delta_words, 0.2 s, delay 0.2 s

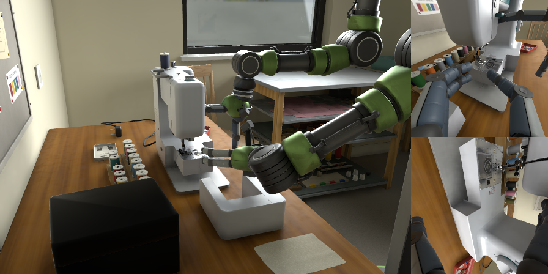R 11 334 944, -68 70 -21, -67 -72 -21, 126, tips 0 -103 127, 12 101 129, -12 103 129. L 17 324 787, -72 17 67, 69 17 70, 26, tips 0 22 146, 12 -21 147, -12 -21 147. Base. Camera 433, 0 34 94, 100 0 0

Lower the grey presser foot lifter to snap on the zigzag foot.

R right 1 up 12 tipaway 0t500500500i500502499m500501500 L right 0 open 1t500500500i500500500m500500500 B500500500
